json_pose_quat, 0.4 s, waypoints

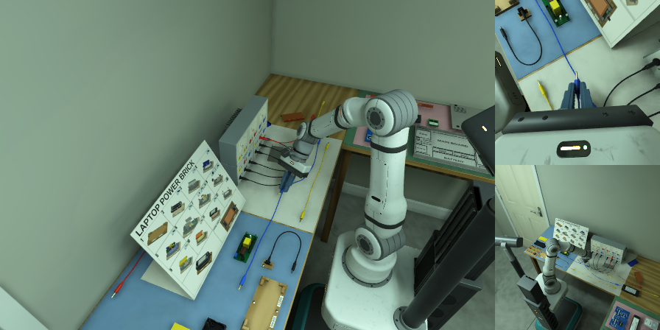R 398 -146 77, 21 46 -87, 90 -43 -1, 10. Base. Camera 225 673 965, 27 -68 -68, -94 -35 -1
{"arm": {"position": [0.398, -0.146, 0.077], "rotation": [0.142, -0.818, -0.513, -0.218], "gripper": 0.010}, "base": [0.000, 0.000, 0.000]}

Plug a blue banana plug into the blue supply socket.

{"arm": {"position": [0.456, -0.212, 0.092], "rotation": [0.074, -0.928, -0.272, -0.244], "gripper": 0.000}}
